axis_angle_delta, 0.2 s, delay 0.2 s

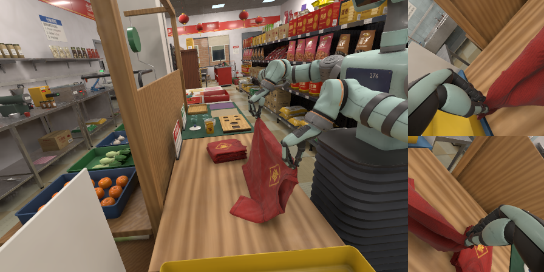R 426 -131 1079, -5 0 -100, 100 0 -5, 0, tips 14 34 106, 19 45 106, 3 43 106. L 427 209 1038, -4 1 -100, -100 0 4, 0, tips 13 -30 106, 19 -42 106, 3 -43 106. Base. Camera 664 670 1333, 0 -93 -37, -99 4 -10

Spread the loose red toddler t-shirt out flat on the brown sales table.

right position: -2.0 0.3 4.4; rotation: 0.03 1.00 0.00 4.3; thumb: 0.6 4.7 -3.2; index: -0.5 -3.2 -2.0; middle: 0.1 -1.6 -1.1
left position: -2.1 0.3 4.5; rotation: 0.01 0.99 -0.10 4.3; thumb: 0.2 -2.5 -1.0; index: -0.4 1.5 -0.7; middle: 0.1 0.8 -0.4
base: 0.0 0.0 0.0
